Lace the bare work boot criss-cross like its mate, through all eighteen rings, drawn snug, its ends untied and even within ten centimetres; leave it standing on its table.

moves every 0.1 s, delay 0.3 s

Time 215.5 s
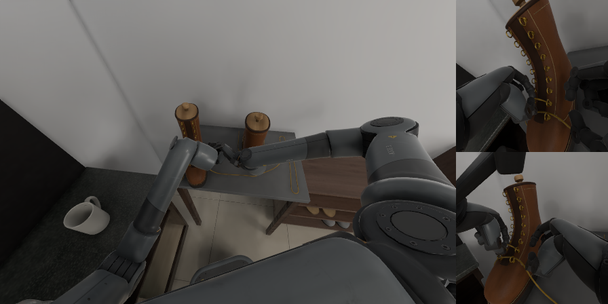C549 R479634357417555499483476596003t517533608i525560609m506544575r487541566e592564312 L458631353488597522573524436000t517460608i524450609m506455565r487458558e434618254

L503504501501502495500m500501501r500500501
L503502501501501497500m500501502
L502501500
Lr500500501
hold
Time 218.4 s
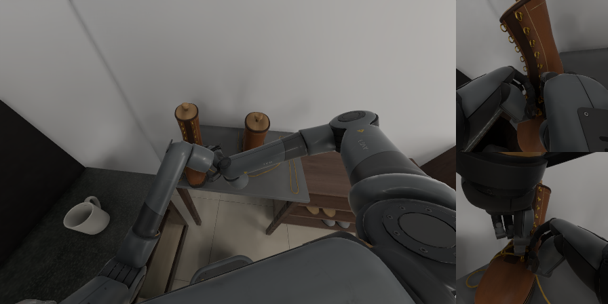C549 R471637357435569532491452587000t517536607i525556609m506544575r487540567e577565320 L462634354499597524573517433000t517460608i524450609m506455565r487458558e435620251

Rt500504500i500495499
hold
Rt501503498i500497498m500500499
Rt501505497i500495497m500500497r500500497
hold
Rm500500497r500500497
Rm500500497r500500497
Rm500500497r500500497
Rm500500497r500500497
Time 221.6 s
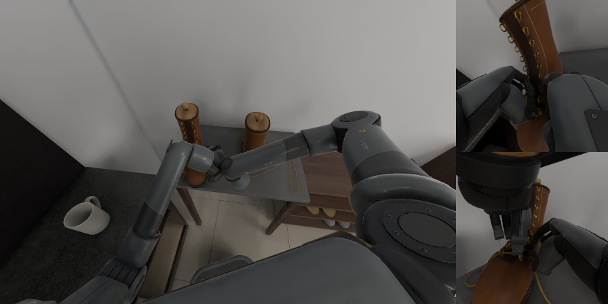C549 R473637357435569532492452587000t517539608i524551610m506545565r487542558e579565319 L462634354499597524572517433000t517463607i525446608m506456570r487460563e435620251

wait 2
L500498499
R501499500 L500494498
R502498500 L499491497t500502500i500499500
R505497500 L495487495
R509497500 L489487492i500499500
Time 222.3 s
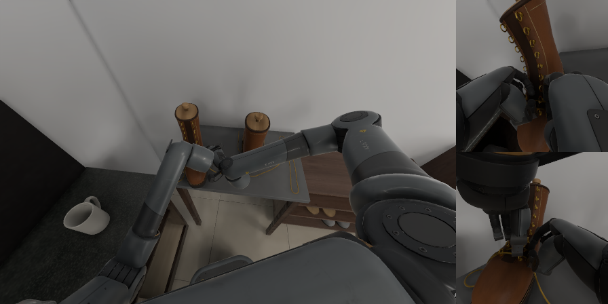C549 R473637357435569532492452587000t517539608i524551610m506545565r487542558e579565319 L462634353499597524572517433000t517466608i525441609m506457575r487459567e435620251

R513495500e509492497 L481491490
R515494500e510489497 L477496491
R513495501e510492496 L479498492
R509497501 L484500494
R506498501 L492500497
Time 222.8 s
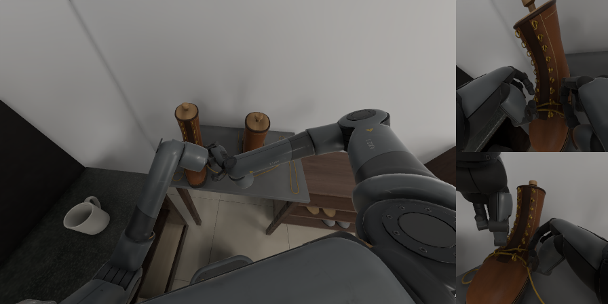C549 R477635357435569532492452587000t517539608i524551610m506545565r487542558e582563318 L457628350499597524573517433003t517468608i525440609m506457575r487459567e432620249

L496500499
L499500500
hold
hold
R501498498501500499500 L501497500503499499500
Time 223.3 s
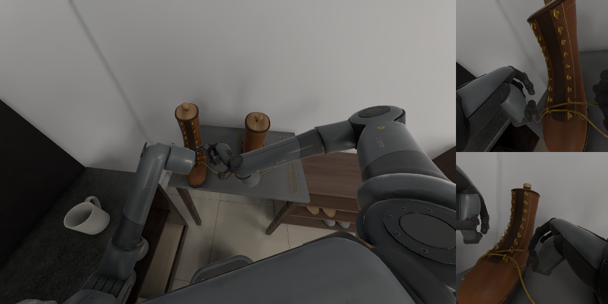C549 R481634357435569532492452587000t517539608i524551610m506545565r487542558e585560317 L450628348499597524572517433003t517468608i525440609m506457575r487459567e428621245

R503496496503499499500 L503494501506498499500
R505491493505497499500 L504490501510497499500
R507486491508496499500 L505487501514495498500
R509480490512495498500 L506485501517495498500
R509476490514494497500 L507484501518495497500
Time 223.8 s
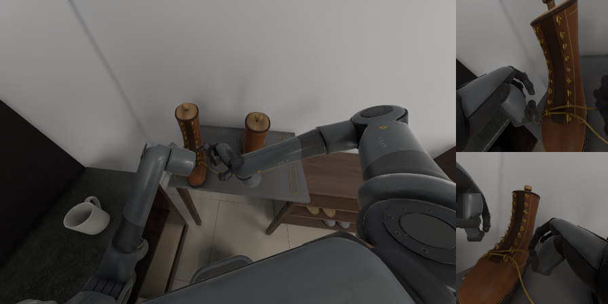C549 R482632356435569533490449586000t517539608i524551610m506545565r487542558e586560316 L451626348500595530574520436003t517468608i525440609m506457575r487459567e429621244

R507473491516493497500 L507483502518496496500
R506472493517492497500 L507484503518497496500
R505472496517492497500 L506484503518498496500
R504472499517492497500 L506484502518500495500
R503472500517492497500e509486492 L506484502518501494500
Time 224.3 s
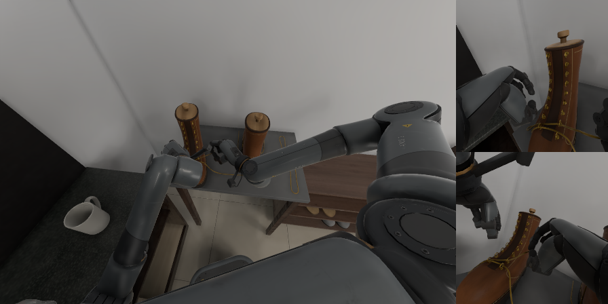C549 R486620352435563542478431569000t517539608i524551610m506545565r487542558e594555312 L454617350502581558580534451003t517468608i525440609m506457575r487459567e430623238

R502472501517492497500 L506485503518501493500
R501471502517492497500 L506484504518502493500
R501472504516493497500 L506484504517504493500
R500471505517492497500 L506483503516505493500
R499471505517492497500 L506484503516506493500
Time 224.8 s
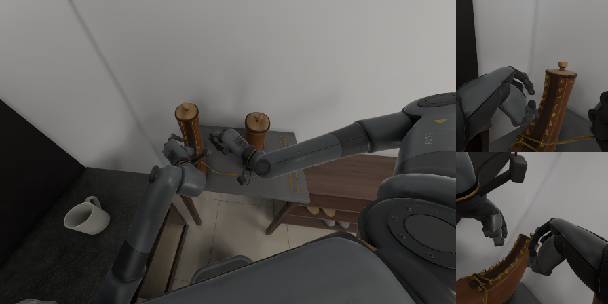C549 R488604352432553551464415540000t517539608i524551610m506545565r487542558e600547307 L458608353510557582585539463003t517468608i525440609m506457575r487459567e430624232

R499472507517492497500 L506484504515507492500
R499471508517492497500 L505484505514507492500
R498471509516493497500 L505484505513508492500
R497471510516493497500 L506484505513509491500
R496471511517492497500 L505483505512510491500
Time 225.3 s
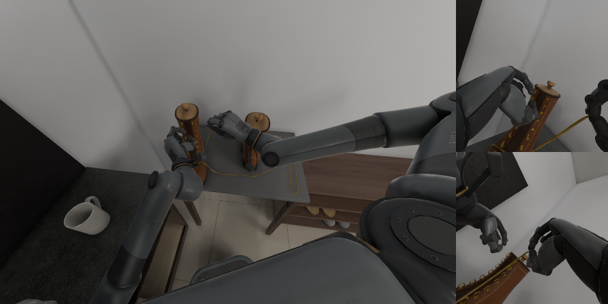C549 R487587355427541555454411505000t517539608i524551610m506545565r487542558e604542302 L462597355526528593586537465003t517468608i525440609m506457575r487459567e427624229

R497471513517492497500e497493502 L505483505511511492500
R496470515517493497500e493491505 L505483505510512492500
R494469516517493497500 L505483505508512491500
R493468518516492496500 L505482506507512491500
R494468519516492497500 L505483506506513492500
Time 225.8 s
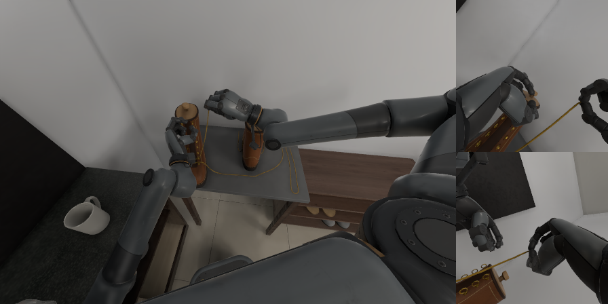C549 R486571361421528555450418471000t517539608i524551610m506545565r487542558e604538301 L466587358545502589584531457003t517468608i525440609m506457575r487459567e425623230

R494472517515493497500 L505484506505513493500
R494477514512495498500 L505486505504512494500
R496483510508497499500 L503488503503509495500
R499491505505498500500 L502492502501505497500
R500497501 L501497501500502499500
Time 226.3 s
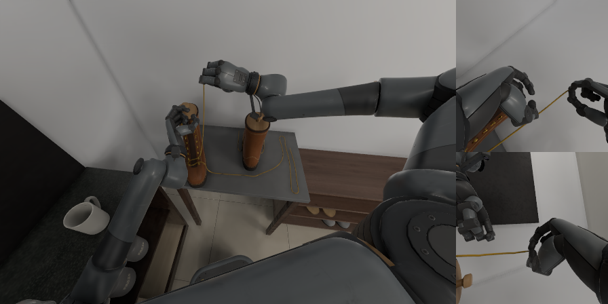C549 R482553370416518550451435442000t517539608i524551610m506545565r487542558e598534306 L470577361564484575577525441003t517468608i525440609m506457575r487459567e419620235

L501499500
hold
hold
hold
hold
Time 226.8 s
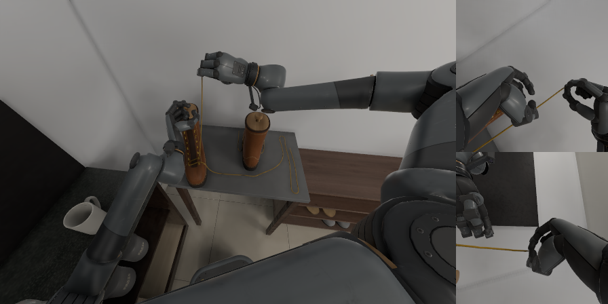C549 R481550372414516549453439437000t517539608i524551610m506545565r487542558e596534308 L470574361568480571573523436003t517468608i525440609m506457575r487459567e415618239

hold
hold
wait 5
L504499503501501500500
L507498508
L511498513
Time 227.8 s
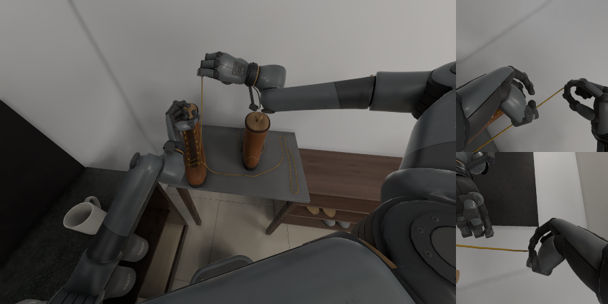C549 R481550372414516549453439437000t517539608i524551610m506545565r487542558e596534308 L471574361568480571573523436003t517468608i525440609m506457575r487459567e415618239

L514498516
L513497514
L510497511
R500499500 L507498507
L504499504
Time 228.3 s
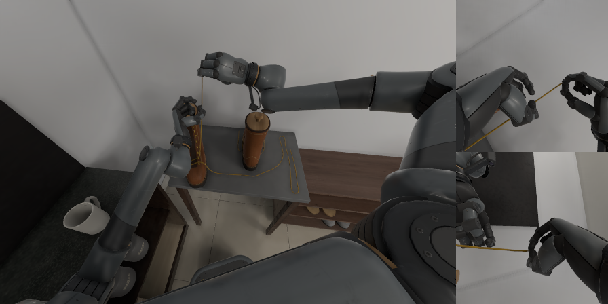C549 R481550372414516549453439437000t517539608i524551610m506545565r487542558e596534308 L476573367569479570573523435003t517468608i525440609m506457575r487459567e419618244

hold
L500499500
hold
hold
hold
Lt500496500i499503500
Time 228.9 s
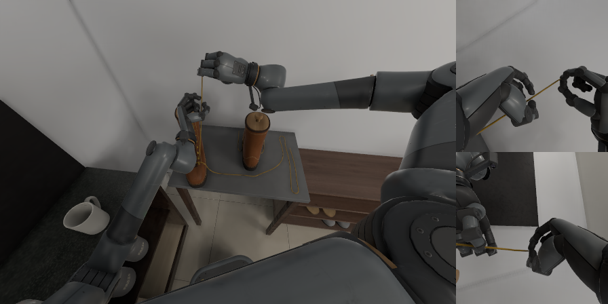C549 R481550372414516549453439437000t517539608i524551610m506545565r487542558e596534308 L479573370569480570573523435003t517468608i525440609m506457575r487459567e421618249

Lt500494500i499505500
Li499505500
R500500500500500499500 Lt500496500i499506500
Lt500497500i499506500
Lt500497500i499506499
Lt500495499i499506498
Lt500494499
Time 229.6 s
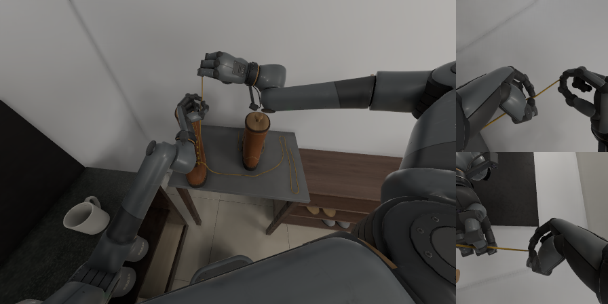C549 R481550373414516549452439437000t517539608i524551610m506545565r487542558e596533308 L478573370569480570573523435000t517462608i525446610m506457575r487459567e421617249

Lt501498498i500502498
Lt501496497i500505496m500500498r500500498
Lt501495497i500506496m500500497r500500497
hold
Lm500500497r500500497
L500500500m500500497r500500497
L500498500m500500497
Lm500500497r500500497
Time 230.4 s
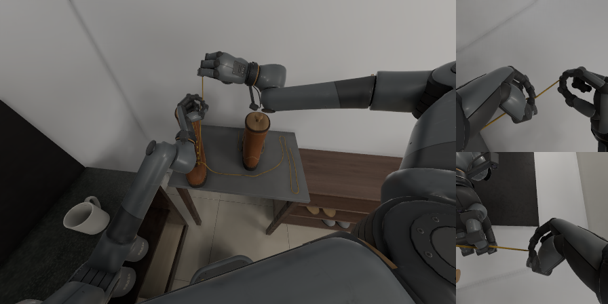C549 R481550373414516549452439437000t517539608i524551610m506545565r487542558e596533308 L479572370569480570573523435000t517460608i524449609m506457572r487459564e421617249

L500498499m500500497
L500498499m500500497r500499497
hold
Lm500499498
Lr500499499
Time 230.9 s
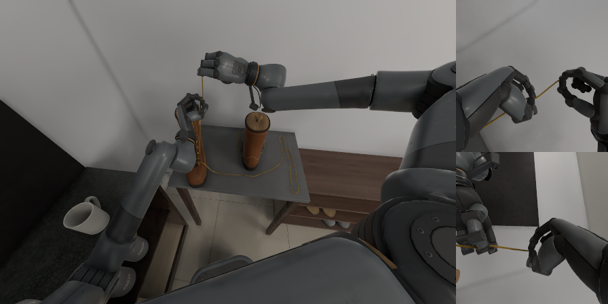C549 R481550373414516549452439437000t517539608i524551610m506545565r487542558e596533308 L478572370569480570573523435000t517460608i524450609m506456568r487459560e421617249

hold
R500500499500500501500
R503501497501500503500 L500499500
R508502496503500505500 L500498500
R513504493505500508500t500502498i500498498m500499502r500499502 L500497500
R516505490506500511500t500497499i500505499m500500505r500499505 L500496500
R514505492505500510500t500494499i501509499m500500506r500499505 L500496500
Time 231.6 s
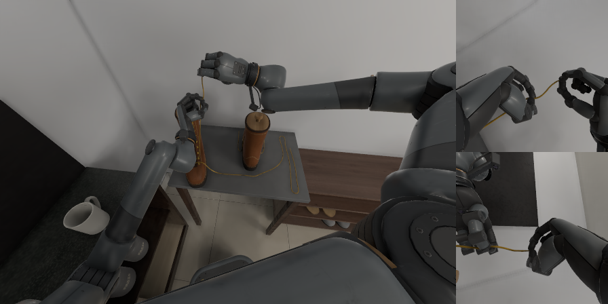C549 R482550372414514549453439436000t517539608i524551610m506545565r487542558e597534307 L479572370569480570573523435000t517460608i524450609m506455565r487458558e421617249

R509503494504500507500t500493500i501509500m500500506r500499506 L500496500
R505501496t500495500m500500505r500499505
R504500497t500498500m500499504 L499498500
R509499495 L500498499
R515499492499499499500e509493489 L500496499501500500500
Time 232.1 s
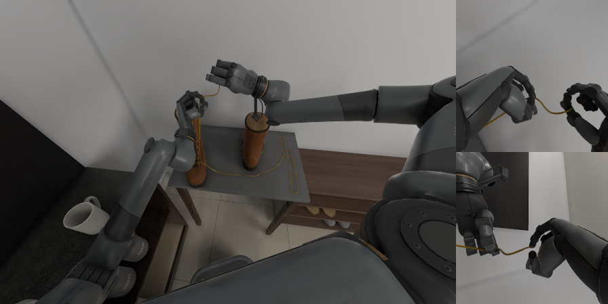C549 R489551368414496550462438431001t517534607i525559609m506544571r487541563e600538305 L478570370569480570573523435000t517460608i524450609m506455565r487458558e419616250

R516500490497499497500e511492486 L500487500502502502500
R514502491496499494500e511492485 L500475500503504505500
R508507494494500489500 L499462500505506508500
R503510497493500486500 L499452501507507509500e453453530
R501511497493500485500 L499446501508508510500e449436532
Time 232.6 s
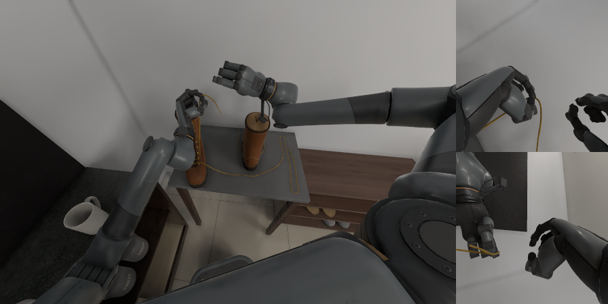C549 R494551365413498550462438432004t517532607i525561609m506543575r487540567e604536300 L478567370570479569572525435000t517460608i524450609m506455565r487458558e417615252

R501510498494500485500 L499446500507508511500e454427526
R501508498495501486500 L501445500507508511500e463424520
R501507498496501488500 L503445499507509511500e472423515
R501504498498501493500 L506446498507509511500e481426510
R501502500499500497500 L507446498507508511500e491429507
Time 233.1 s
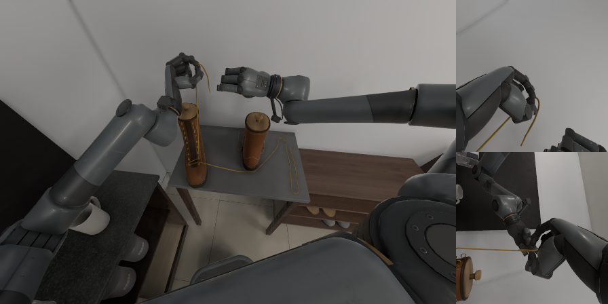C550 R497557362416525548447441439004t517532607i525561609m506543575r487540567e607532294 L479542370581484557557545431000t517460608i524450609m506455565r487458558e395588266

L508445498507508511500e497433503
L509444498507508511500e502438501
L509445497508508511500e506447500
L509446497508508511500e510456501
L509446497507508511500e513466504
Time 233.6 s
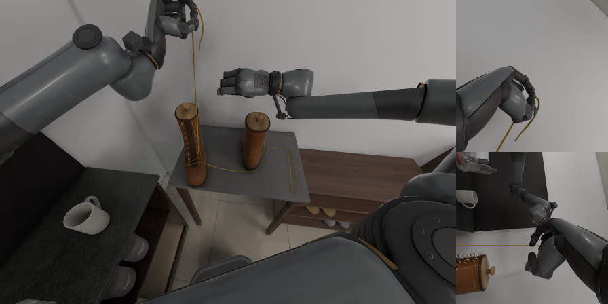C549 R497560362420537548440445442004t517532607i525561609m506543575r487540567e607531293 L482512369591494541535564431000t517460608i524450609m506455565r487458558e386549272

L510446497507508510500
L510446498507507510500
L508450499507506510500
L506461498505505507500
R500500499 L504474498504504505500
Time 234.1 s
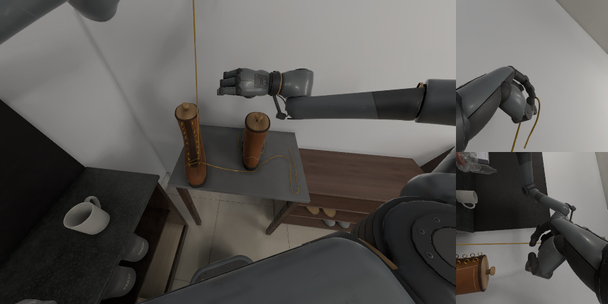C549 R497560362420537548440445442004t517532607i525561609m506543575r487540567e607531294 L488482366596508526510578438000t517460608i524450609m506455565r487458558e393528275

L502486499
L500495500
hold
hold
hold
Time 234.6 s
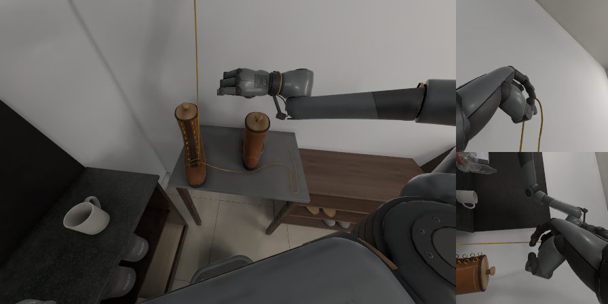C549 R497560362420537548440445442004t517532607i525561609m506543575r487540567e607531293 L491464365596519519495583445000t517460608i524450609m506455565r487458558e402525282

hold
hold
hold
hold
hold
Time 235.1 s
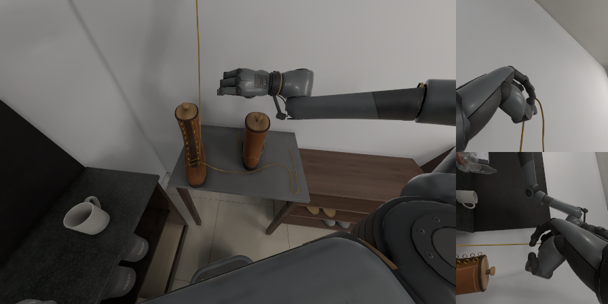C549 R497560362420537548440445442004t517532607i525561609m506543575r487540567e607531293 L491464366596518519495583445000t517460608i524450609m506455565r487458558e402525282

hold
hold
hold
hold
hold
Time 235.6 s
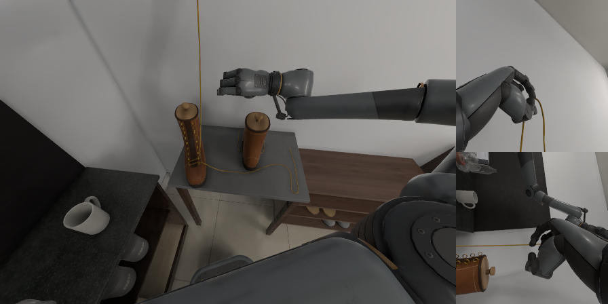C549 R497560362420537548440445442004t517532607i525561609m506543575r487540567e607531293 L491464366596518519495583445000t517460608i524450609m506455565r487458558e402525282

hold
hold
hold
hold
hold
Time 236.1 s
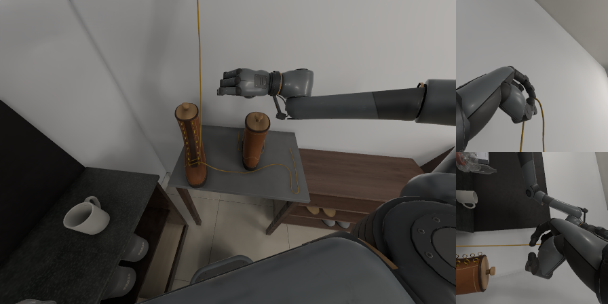C549 R497560362420537548440445442004t517532607i525561609m506543575r487540567e607531293 L491464366596518519495583445000t517460608i524450609m506455565r487458558e402525282

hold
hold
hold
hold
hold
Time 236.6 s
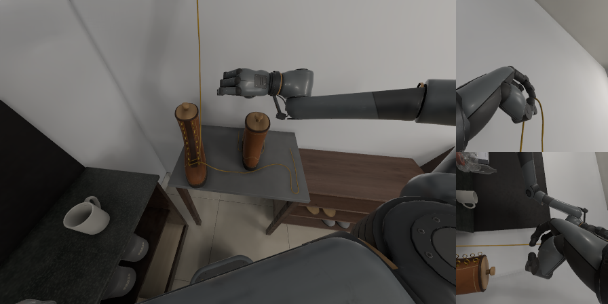C549 R497560362420537548440445442004t517532607i525561609m506543575r487540567e607531293 L491464366596518519495583445000t517460608i524450609m506455565r487458558e402525282

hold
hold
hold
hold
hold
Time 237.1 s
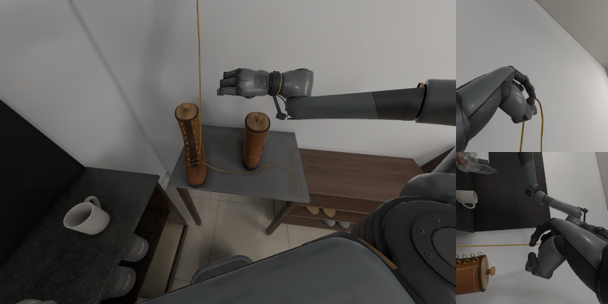C549 R497560362420537548440445442004t517532607i525561609m506543575r487540567e607531293 L491464366596518519495583445000t517460608i524450609m506455565r487458558e402525282

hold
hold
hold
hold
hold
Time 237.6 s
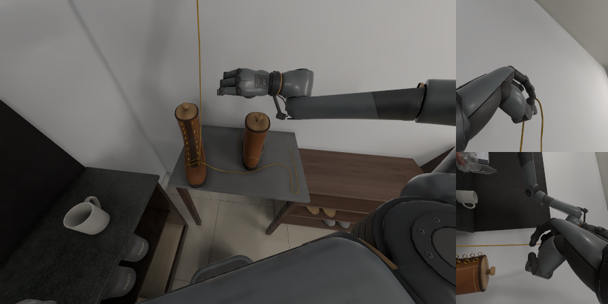C549 R497560362420537548440445442004t517532607i525561609m506543575r487540567e607531293 L491464366596518519495583445000t517460608i524450609m506455565r487458558e402525282

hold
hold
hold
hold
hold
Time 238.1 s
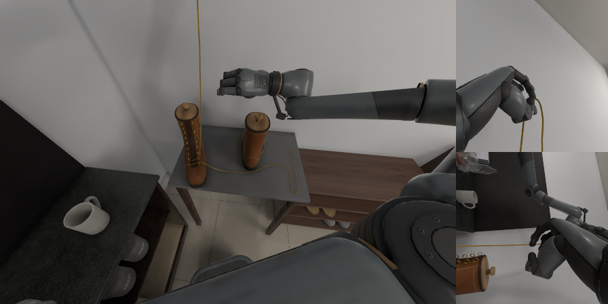C549 R497560362420537548440445442004t517532607i525561609m506543575r487540567e607531293 L491464366596518519495583445000t517460608i524450609m506455565r487458558e402525282

L500497499
L500493499
L500488499
L500484499
L501483499500501499500
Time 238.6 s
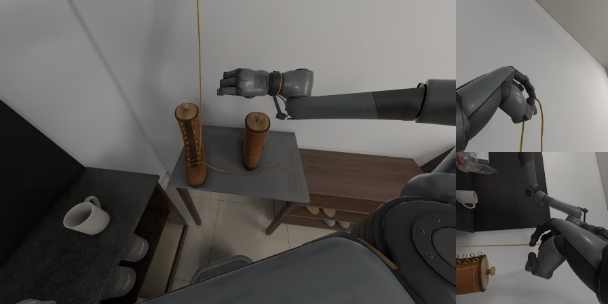C549 R497560362420537548440445442004t517532607i525561609m506543575r487540567e607531293 L491463365596518519495583445000t517460608i524450609m506455565r487458558e402525282

L500486500
L502495501
L505507503
L511523506
L516536509
